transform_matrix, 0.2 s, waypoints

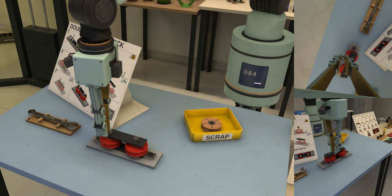R 946 -332 118, 1 0 -100, -97 -23 -1, 16. Camera 1529 75 635, -78 -36 -52, -42 91 0
matrix: 0.231 -0.973 0.006 0.946 -0.973 -0.231 -0.001 -0.332 0.002 -0.005 -1.000 0.118; gripper: 0.016

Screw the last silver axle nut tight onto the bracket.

matrix: 0.541 -0.841 -0.004 0.924 -0.841 -0.541 0.000 -0.336 -0.003 0.003 -1.000 0.118; gripper: 0.010
